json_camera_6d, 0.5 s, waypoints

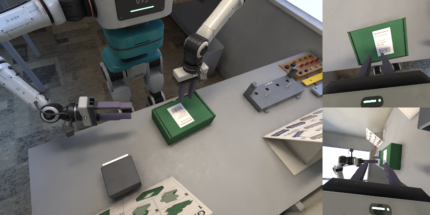R -126 14 666, 97 -2 24, -19 56 81, 60. L 107 -46 774, -2 59 80, -91 33 -27, 36. Base. Camera 749, 6 -55 -83
{"right": {"position": [-0.126, 0.014, 0.666], "rotation": [0.152, 0.829, -0.538, -0.192, 0.558, 0.807], "gripper": 0.060}, "left": {"position": [0.107, -0.046, 0.774], "rotation": [0.424, 0.734, -0.531, -0.905, 0.330, -0.268], "gripper": 0.036}, "base": [0.000, 0.000, 0.000]}

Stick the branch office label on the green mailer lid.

{"right": {"position": [-0.125, 0.014, 0.666], "rotation": [0.152, 0.829, -0.538, -0.193, 0.558, 0.807], "gripper": 0.060}, "left": {"position": [0.226, -0.127, 0.772], "rotation": [0.218, 0.736, -0.641, -0.976, 0.175, -0.131], "gripper": 0.060}, "base": [0.000, 0.000, 0.000]}
